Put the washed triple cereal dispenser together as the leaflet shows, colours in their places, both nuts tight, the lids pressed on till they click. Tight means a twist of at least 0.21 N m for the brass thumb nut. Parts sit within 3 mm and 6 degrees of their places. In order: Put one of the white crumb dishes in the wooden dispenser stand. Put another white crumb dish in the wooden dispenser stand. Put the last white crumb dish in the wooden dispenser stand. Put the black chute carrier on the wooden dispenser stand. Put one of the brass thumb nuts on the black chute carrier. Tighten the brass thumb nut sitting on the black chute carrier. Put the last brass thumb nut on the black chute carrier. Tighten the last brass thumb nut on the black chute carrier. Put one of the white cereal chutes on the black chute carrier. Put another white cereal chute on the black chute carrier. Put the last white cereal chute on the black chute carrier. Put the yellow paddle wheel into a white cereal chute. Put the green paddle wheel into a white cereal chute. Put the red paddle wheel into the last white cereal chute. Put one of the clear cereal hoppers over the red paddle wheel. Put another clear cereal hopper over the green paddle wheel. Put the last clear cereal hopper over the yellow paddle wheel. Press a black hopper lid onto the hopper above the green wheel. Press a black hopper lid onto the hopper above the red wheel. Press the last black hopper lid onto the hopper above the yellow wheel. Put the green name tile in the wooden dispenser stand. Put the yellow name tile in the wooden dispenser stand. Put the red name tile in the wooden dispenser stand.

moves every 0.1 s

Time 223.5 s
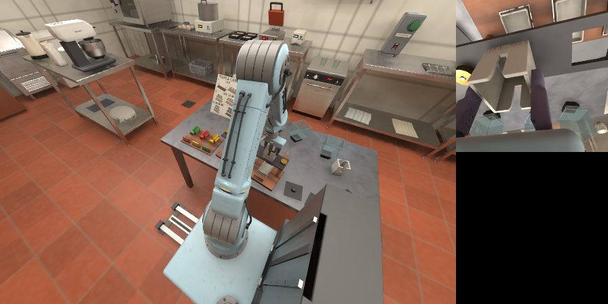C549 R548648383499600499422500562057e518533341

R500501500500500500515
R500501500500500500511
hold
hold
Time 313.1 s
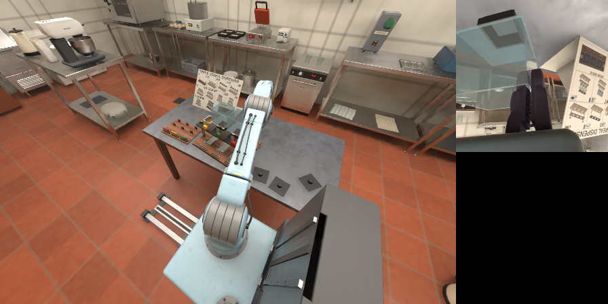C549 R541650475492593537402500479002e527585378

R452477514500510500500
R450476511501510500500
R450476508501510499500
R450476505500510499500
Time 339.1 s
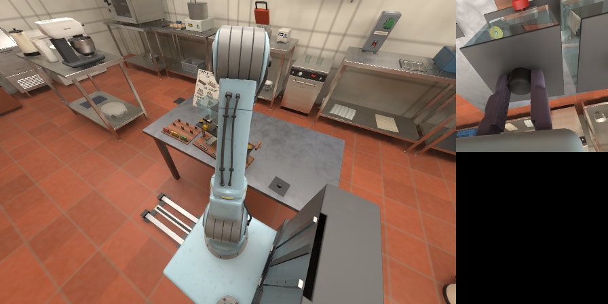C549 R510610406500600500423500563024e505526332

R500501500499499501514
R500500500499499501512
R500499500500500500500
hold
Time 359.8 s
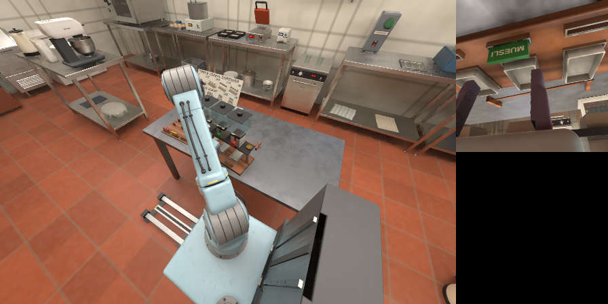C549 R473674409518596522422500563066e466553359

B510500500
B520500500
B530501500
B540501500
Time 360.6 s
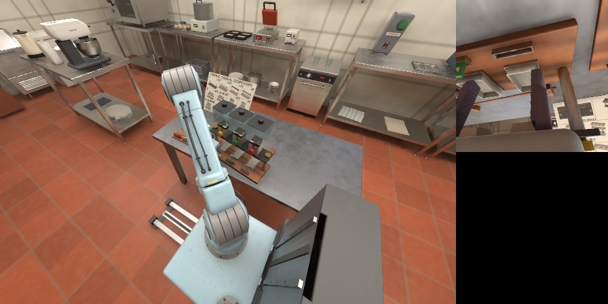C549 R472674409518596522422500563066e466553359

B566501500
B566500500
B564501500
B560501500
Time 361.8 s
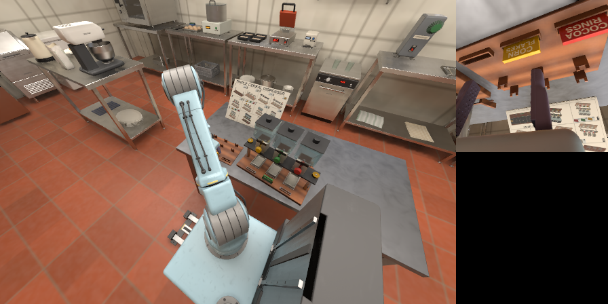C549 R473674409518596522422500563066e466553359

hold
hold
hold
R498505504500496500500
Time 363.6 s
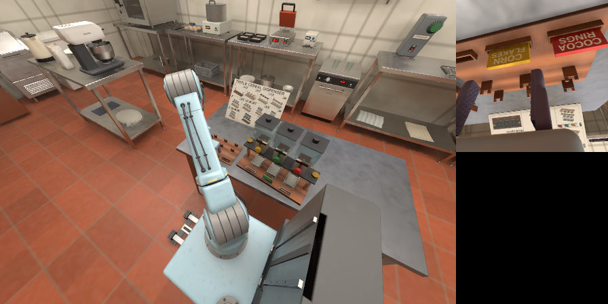C549 R471679412515596525414500551066e466557362

R499514500500499500500
R499516500
R500514499
R502511499
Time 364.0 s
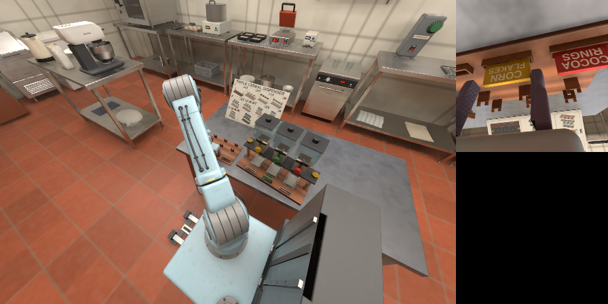C549 R471685412515596525414500551066e462561364

R502509499
hold
hold
R500500500500500499460
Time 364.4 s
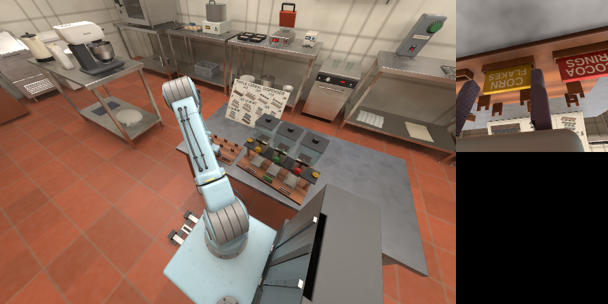C549 R471687412515596525414500551066e461563365

R500500500500500499460
R500500500500500500460
R501500500500500500460
R500500500500500500490
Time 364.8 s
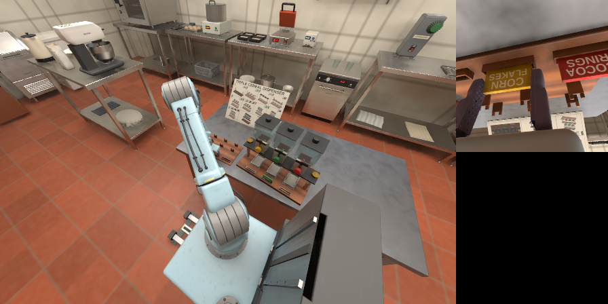C549 R471687412515596525414500551055e461563365

R500500500500500500490
R500500500500500500490
hold
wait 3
R500489500
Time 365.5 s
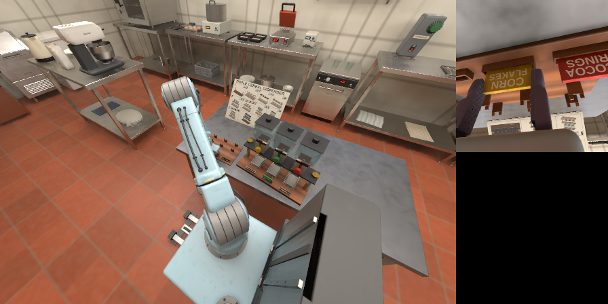C549 R471686412515596525414500551055e461563365

R502480499
R507480496
R514488492500501500500
R526494486500502500500
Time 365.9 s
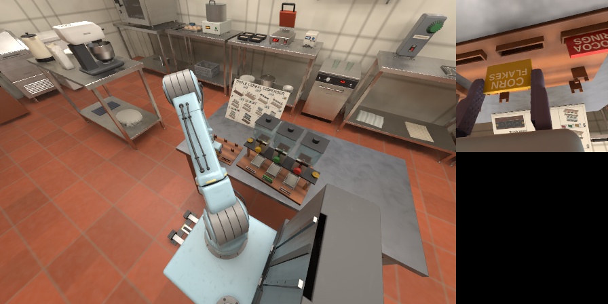C549 R475679409516595525414500551055e465557362

R536497480500503501500
R543498476499503501500
R545498475499503500500
R545498474499504500500
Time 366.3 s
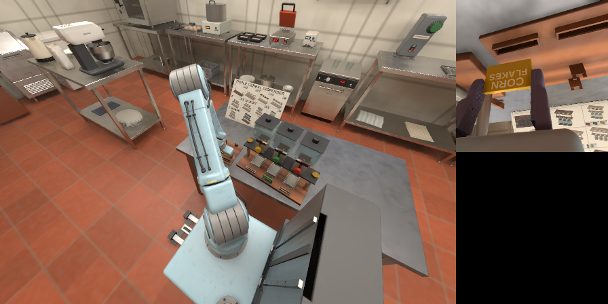C549 R494678399516596524417500555055e471553361

R546498474499504500500
R547498474499503500500e518497503
R546499474499503500500e518500504
R545502474500504500500e520503507
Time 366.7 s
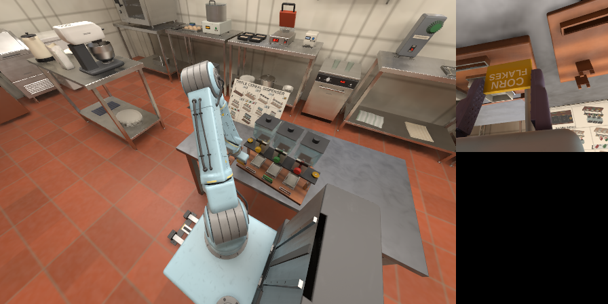C549 R514678388517596522420500560055e480552362

R542504476500504500500e522505509
R533504482
R523504487499502500500
R511502493
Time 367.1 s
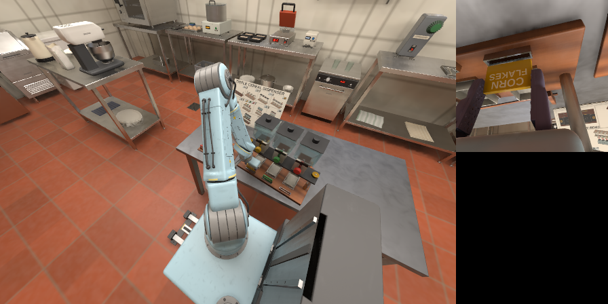C549 R527680381517596521422500563055e488554366

hold
R500500500
hold
hold
hold
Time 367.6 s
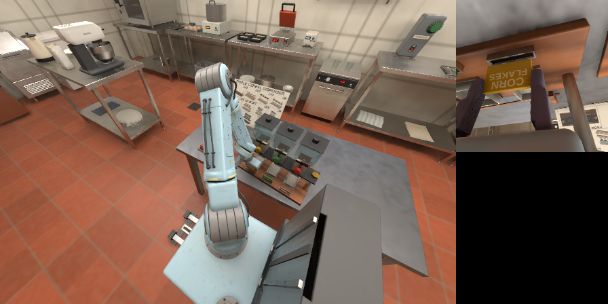C549 R527680380517596521422500563055e489554366

R500502501501499499500
R499505501501498499500
R499507501501499499500
R500507500
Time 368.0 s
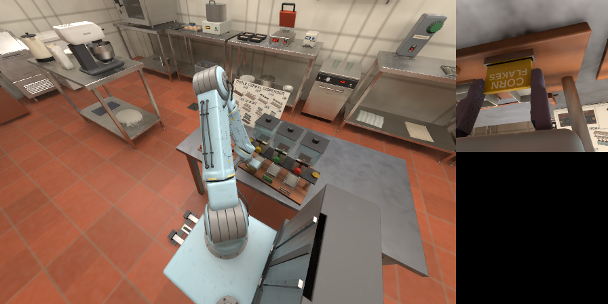C549 R527682381518596522421501562055e486557368

R500507500
R500508500
R500505500
hold
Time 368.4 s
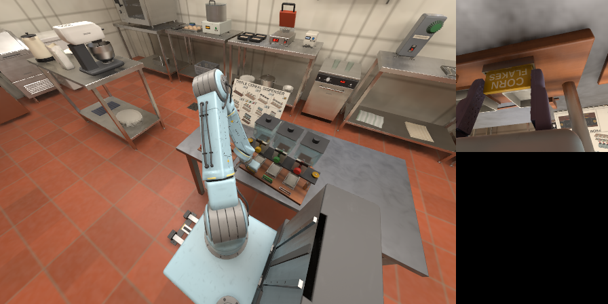C549 R527684381518596522421501562055e485560370

hold
R500500500500500500515
R500500500500500500511
hold
hold
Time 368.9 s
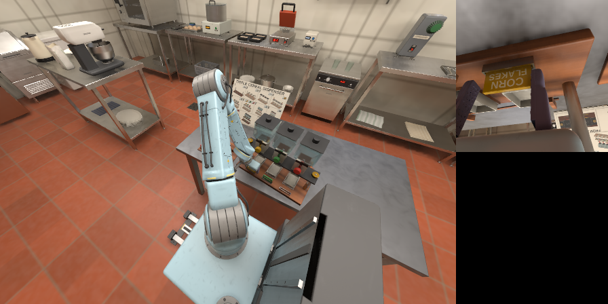C549 R527684381518596522421501562066e485560370

hold
R500495501
R499489501
R498481501
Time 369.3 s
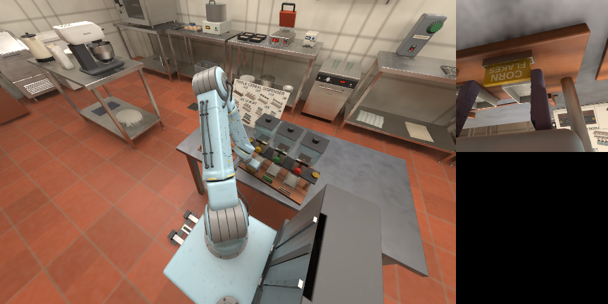C549 R527681381518596522421501562066e486558368

R498477501
R493483504
R485492509500499500500
R474498515500498500500
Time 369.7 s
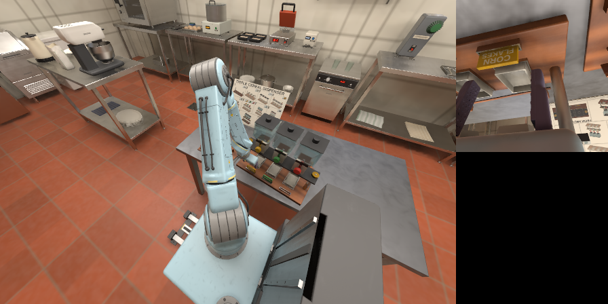C549 R522675384518596523421501561066e486550362

R466501520500498500500
R460502524500498500500
R456503525500498500500
R455502525500498500500
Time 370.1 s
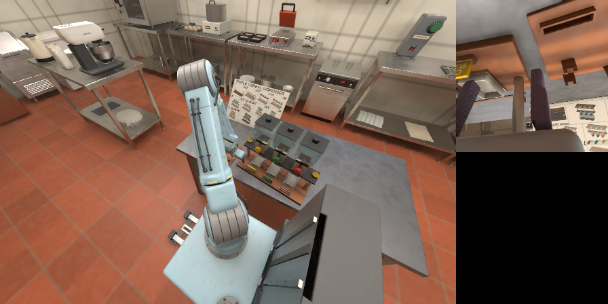C549 R504676394518596523419501558066e478550360

R455502525500498500500
R456503525500498500500
R455503526501497501500
R456502526
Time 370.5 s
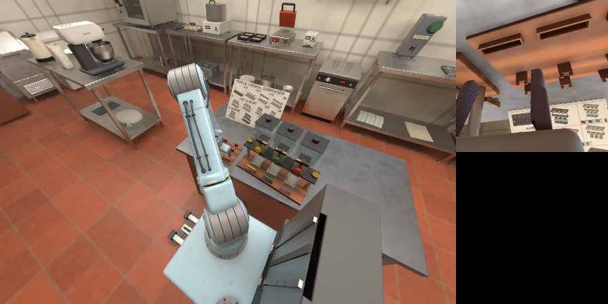C549 R485677405516596524417500556066e470552360

R456502525500498500500e490509504
R455503525500498500500e491511506
R457502526501498500500
R458502525500498500500
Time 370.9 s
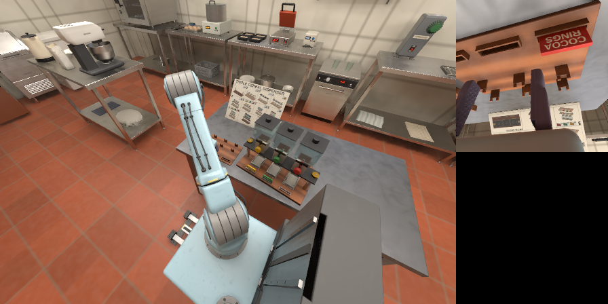C549 R465678416516596525415500553066e465557362

R460502523500498500500
R468502518500498500500
R477501512
R489501506501499501500
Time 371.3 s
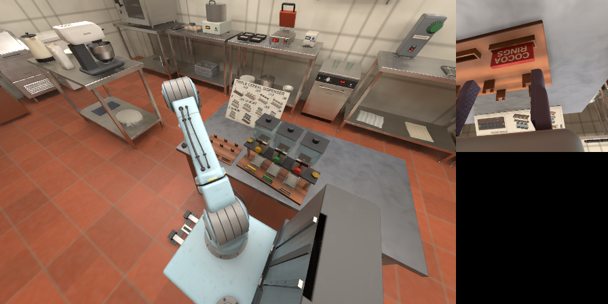C549 R453679422516596525414501552066e461563364

R497500502
hold
hold
R498507501
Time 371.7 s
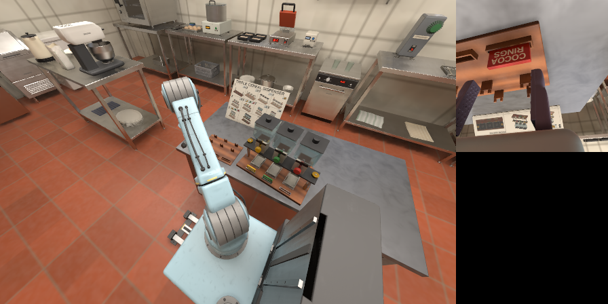C549 R452679423515596526414499551066e461563364

R497514501
R497516501
R499513500
R501511499
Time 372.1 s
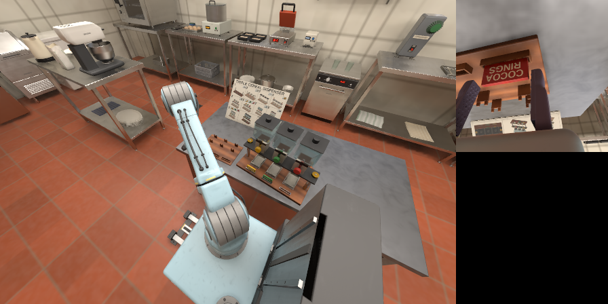C549 R452685423515596525414500551066e458568366

R502509499
R502505499
hold
hold
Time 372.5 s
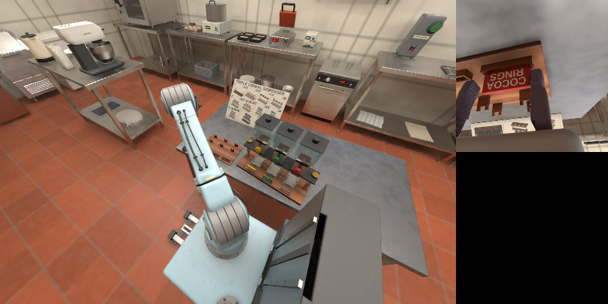C549 R452687423515596526414499551066e458569367

R500500500499500499460
R500500500499500499460
R500500500500499500460
R500500500501499500460
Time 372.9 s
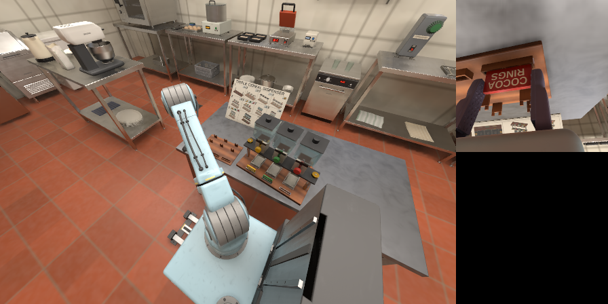C549 R452687422515596525414500551055e458569367

R500500500500500500490
R500500500500500500490
R500500501500500501490
hold
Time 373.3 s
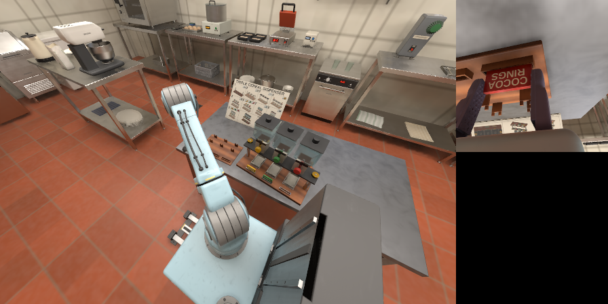C549 R452687423515596525414500551055e458569367

hold
R499500500
hold
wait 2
R500488500500500500500
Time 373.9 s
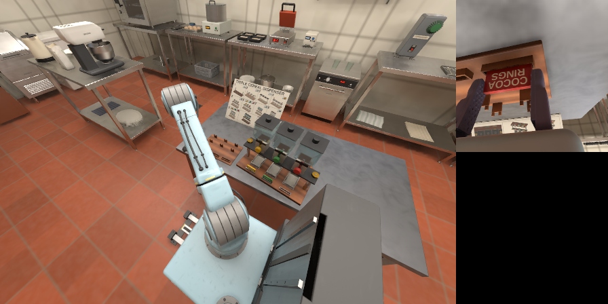C549 R452686422515596525414500551055e458569367

R501476499
R508471494
R518474488500501500500
R527471483e521469485
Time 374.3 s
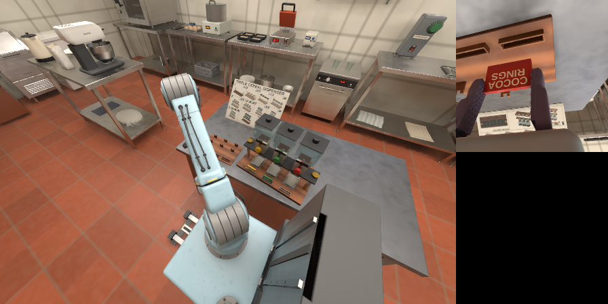C549 R457675419515596525414500551055e462560362

R534467478500501500500
R537465476500501500500
R537466476499501500500
R537467476499502500500
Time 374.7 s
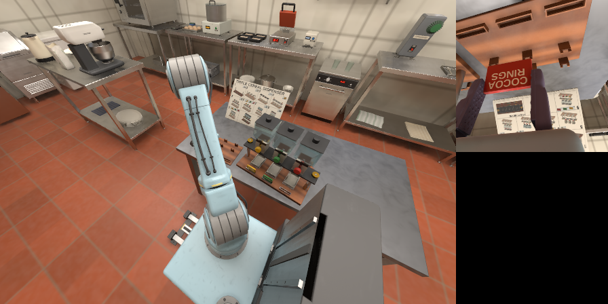C549 R473659409515596525415500553055e473544353

R538469476
R540479474500501499500
R543490472500501499500
R545497471499502500500
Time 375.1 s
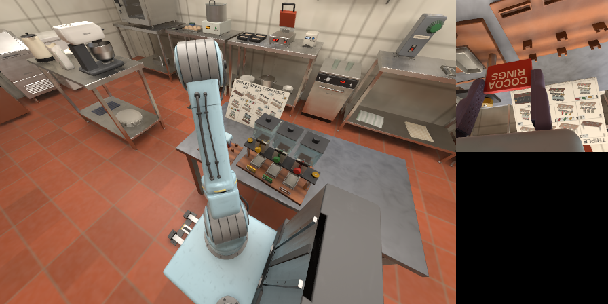C549 R491652398516596525416500554055e483534343

R546499470499502500500
R548499469500502500500
R546500469
R546500470500502500500
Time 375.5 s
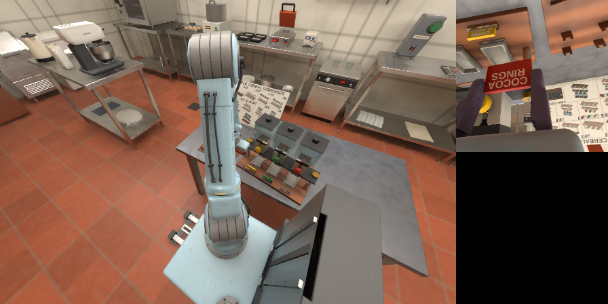C549 R512652384516596524417500556055e492529338

R548500469
R547500469499501499500
R547501469499502499500
R546505471
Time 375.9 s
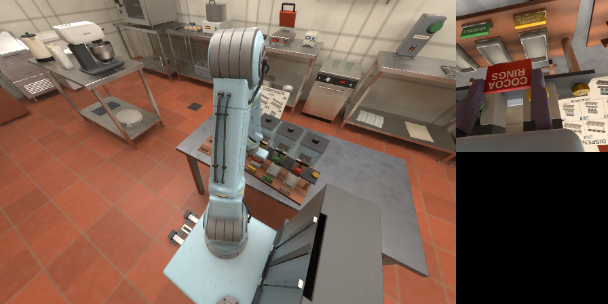C549 R532652371517596523419501558055e504527334

R545511471500502500500e524506507
R542521473e519515523
R539528474e520525534
R539532475500502500500e526531537
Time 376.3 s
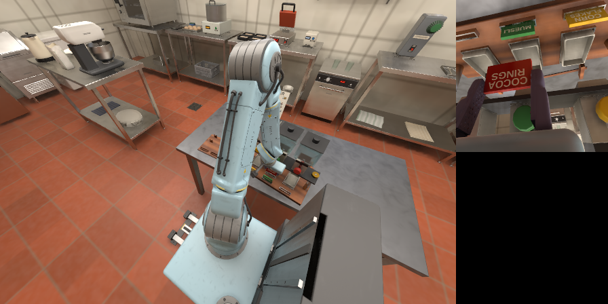C549 R550662360517596523420500559055e514534342

R538533475
R536532476
R534530478499501499500
R528524482
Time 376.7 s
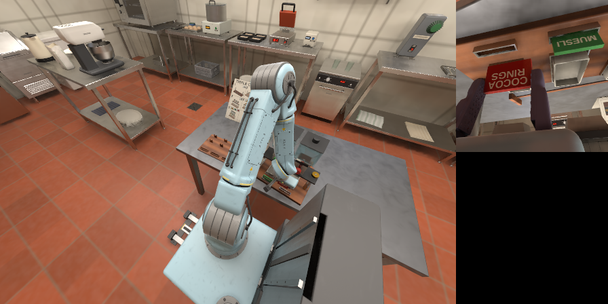C549 R566675350518596522421501561055e530549355

R519517487500501500500
R510509493
hold
hold
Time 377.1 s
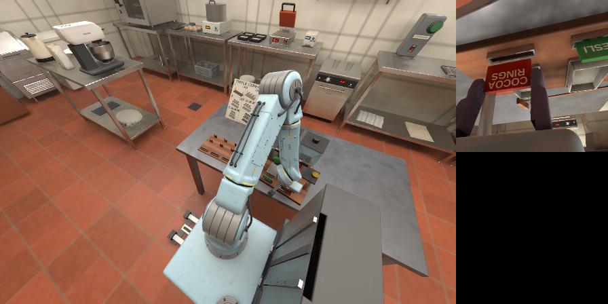C549 R570679347518596522421500562055e537554357

hold
R499503500
R498507501
R498508501
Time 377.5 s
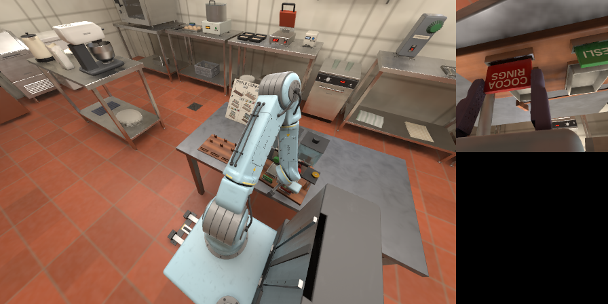C549 R569681347518596522421501562055e537556358

R499507501500501500500
R500507500
R500508500
hold
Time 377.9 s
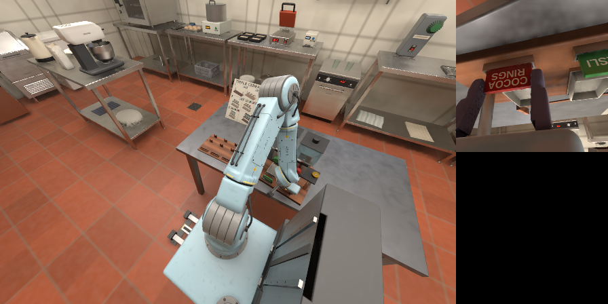C549 R569684348518596522422501562055e538559360

R499501500
hold
hold
R500500500500500501514
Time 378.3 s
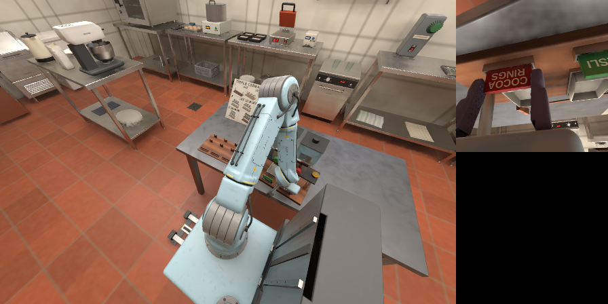C549 R569684348518596522422501562055e538560360

R500500500500500501511
R500500500
hold
R499498500
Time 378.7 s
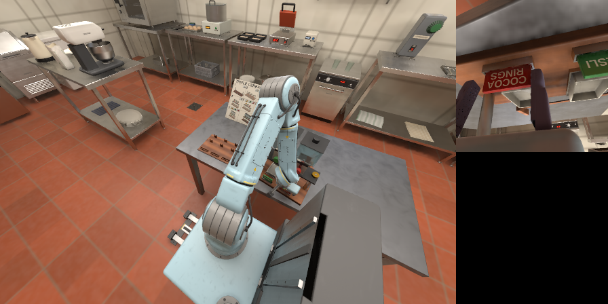C549 R569684348518596522422500562066e538560360

R499493501
R499485501
R499478500e489477486
R502477496500500500506e492477483
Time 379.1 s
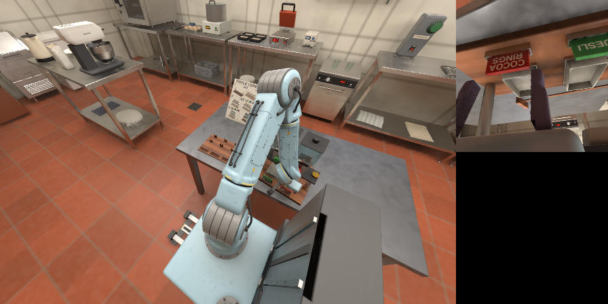C549 R569676348518596522422500562066e535553356

R506484491e501484483
R512489481e511489482
R517490471e518492480
R522489465
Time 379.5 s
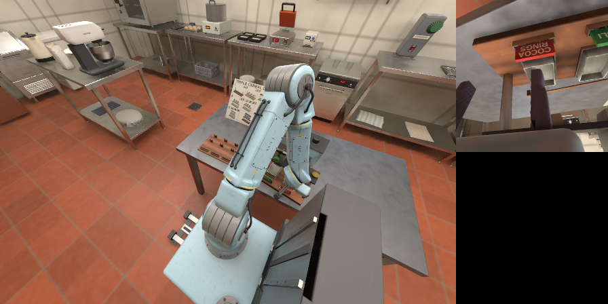C549 R574671338518596522422500562072e539547348

R524489461
R525489460
R523490463
R520491468
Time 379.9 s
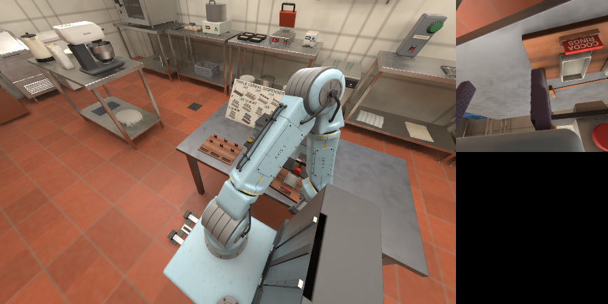C549 R585667322517596522422500562072e549544336

R514493476
R509496485
R504499494
R501500499
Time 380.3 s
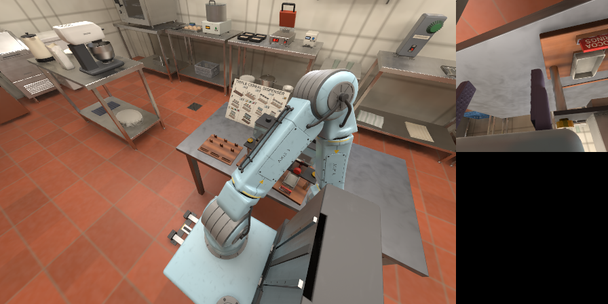C549 R588665316518596522422500562072e552543331

hold
hold
hold
hold
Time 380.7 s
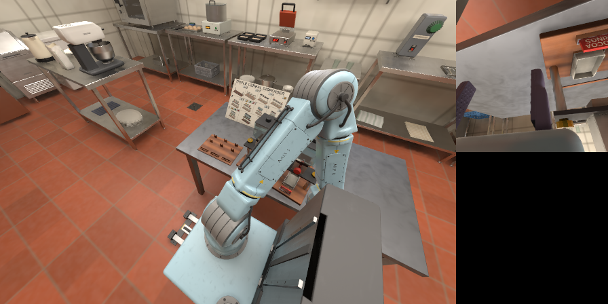C549 R588665316518596522422500562072e552543331

hold
hold
hold
hold
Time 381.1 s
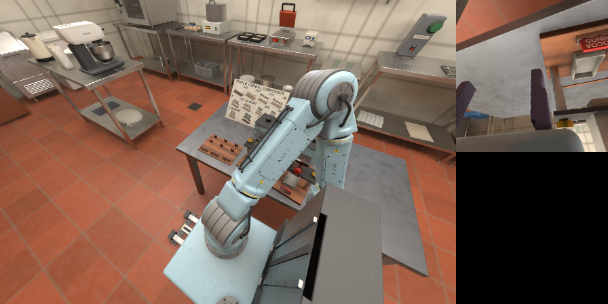C549 R588665316518596522422500562072e552543331

done
